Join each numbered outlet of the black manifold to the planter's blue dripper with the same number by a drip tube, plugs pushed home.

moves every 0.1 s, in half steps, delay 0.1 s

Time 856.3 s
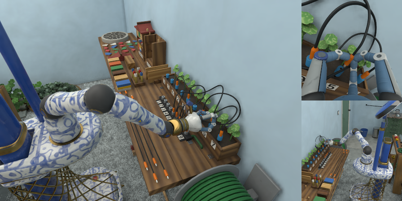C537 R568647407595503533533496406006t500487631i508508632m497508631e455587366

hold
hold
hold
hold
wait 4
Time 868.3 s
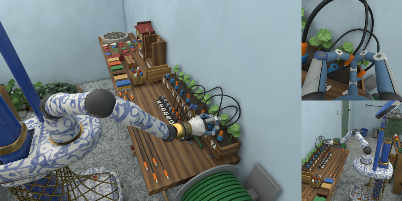C537 R571648403594503533533495406006t500487631i508508632m497508631e456590364

R503512504
R505506513
R506504520
R506502525
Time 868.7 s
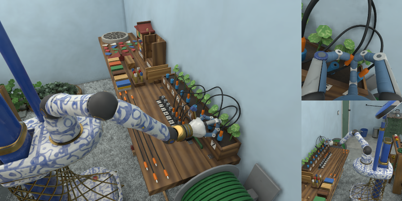C537 R572651403594503533533495406006t500487631i508508632m497508631e457593365

R504500524
R503500521
R500504518
R500508509
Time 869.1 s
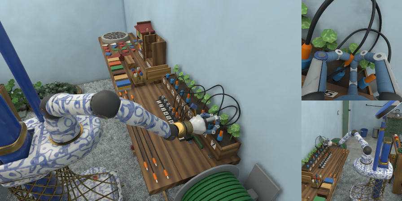C537 R573651408594503533533495406006t500487631i508508632m497508631e459593367

R499512502
R500508496
R502504492
R502500486
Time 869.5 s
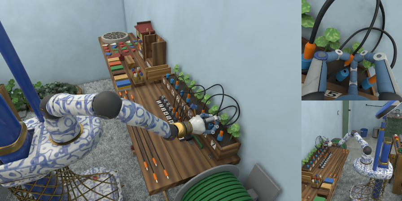C537 R573653409594503533533495406006t500487631i508508632m497508632e460594368

R499496484
R495486487
R492478494
R488478501
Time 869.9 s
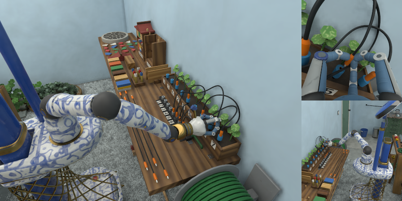C537 R573652406594503533533495406006t500487631i508508632m497508632e458594366

R484484506
R480490508
R482496509
hold
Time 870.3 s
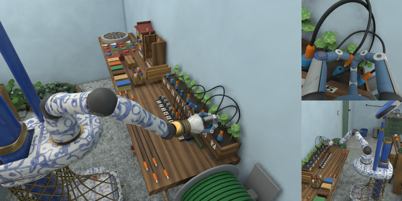C537 R569649407594503533533495406006t500487631i508508632m497508632e456589366

R497500501
hold
hold
hold
